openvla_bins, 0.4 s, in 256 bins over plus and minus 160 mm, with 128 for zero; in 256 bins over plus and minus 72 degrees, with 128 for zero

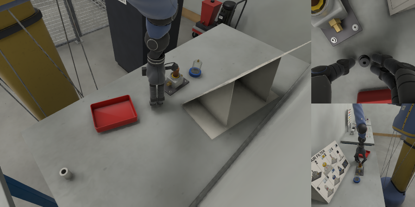R -6 -36 751, -4 62 78, 18 77 -61, 36, tips 0 -30 176, 15 29 178, -15 28 178. Camera 590, 4 -62 -78

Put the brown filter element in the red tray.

129 127 127 128 128 128 60 128 128 128 128 128 128 128 128 128
